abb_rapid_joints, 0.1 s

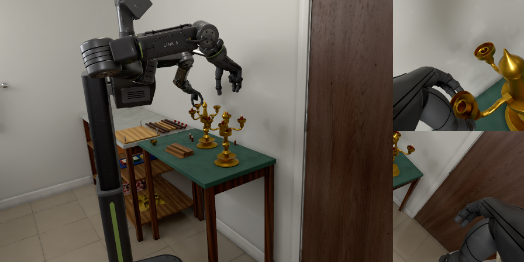R joints 72 125 -60 122 120 -63 -21, 304 -453 521, 0 0 -100, 94 34 0, 55, tips 13 5 105, 20 73 106, 5 73 105, -8 34 55, -17 33 50. L joints 93 12 123 81 -53 -60 -98, 503 543 263, 5 -8 -100, -97 -26 -3, 42, tips 13 -12 105, 20 -67 105, 5 -67 105, -9 -35 48, -18 -35 43. Torso joints 931. Base. Camera -82 -1378 695, 27 92 -29, 95 -30 -6
T_ROB_R: MoveAbsJ [72.0,124.9,-59.5,122.3,119.6,-62.5,-21.1], vmax, fine, tool0;
T_ROB_R: g_MoveTo 55.1;
T_ROB_R: Set_thumb [12.8,5.4,104.7];
T_ROB_R: Set_index [20.1,73.1,105.5];
T_ROB_R: Set_middle [5.2,73.0,105.5];
T_ROB_R: Set_ring [-7.9,33.6,55.4];
T_ROB_R: Set_little [-17.5,32.6,49.8];
T_ROB_L: MoveAbsJ [92.7,11.9,123.1,81.4,-52.9,-60.0,-98.1], vmax, fine, tool0;
T_ROB_L: g_MoveTo 42.1;
T_ROB_L: Set_thumb [12.8,-12.3,104.5];
T_ROB_L: Set_index [19.9,-66.7,105.4];
T_ROB_L: Set_middle [5.0,-67.2,105.3];
T_ROB_L: Set_ring [-8.8,-35.0,47.5];
T_ROB_L: Set_little [-18.2,-34.8,43.2];
Set_torso [930.6];
Set_base [0.0,0.0,0.0];

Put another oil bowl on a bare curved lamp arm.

T_ROB_R: Set_thumb [12.9,4.9,104.7];
T_ROB_R: Set_index [20.0,73.3,105.5];
T_ROB_R: Set_middle [5.2,73.6,105.4];
T_ROB_R: Set_ring [-8.0,33.7,55.6];
T_ROB_R: Set_little [-17.2,32.5,49.8];
T_ROB_L: MoveAbsJ [91.5,12.1,123.7,80.5,-52.0,-59.6,-98.4], vmax, fine, tool0;
T_ROB_L: g_MoveTo 27.1;
T_ROB_L: Set_thumb [13.2,-28.1,101.7];
T_ROB_L: Set_index [19.1,-59.5,104.7];
T_ROB_L: Set_middle [5.0,-58.4,103.4];
T_ROB_L: Set_ring [-8.5,-34.7,47.8];
T_ROB_L: Set_little [-17.8,-34.4,43.4];
Set_base [-0.1,0.2,0.0];
